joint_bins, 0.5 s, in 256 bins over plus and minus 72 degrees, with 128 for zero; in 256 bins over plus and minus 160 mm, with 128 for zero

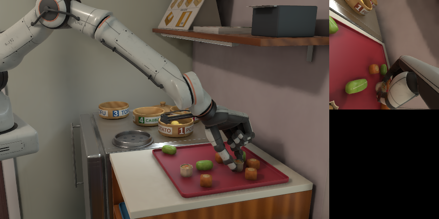R joints 54 50 75 53 42 -141, 616 -569 32, 20 -39 -90, 94 34 7, 15, tips 22 42 176, 21 94 178, 9 62 105, -14 57 93, -30 55 84. Torso joints 536. Base. Camera -117 -1175 440, 59 77 -26, 79 -61 0

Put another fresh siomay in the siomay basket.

126 120 132 122 128 137 0 128 130 127 128 126 127 128 128 122 127 128 123 129 129 123 128 128 128 128
